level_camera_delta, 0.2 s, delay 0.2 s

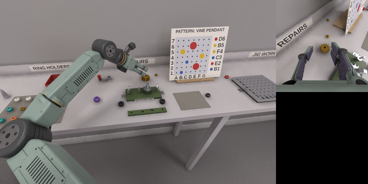R 8 361 598, 54 66 53, 70 0 -71, 56. Camera 441, 0 66 76, 100 0 0

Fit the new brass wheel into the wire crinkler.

R517500500500505500500
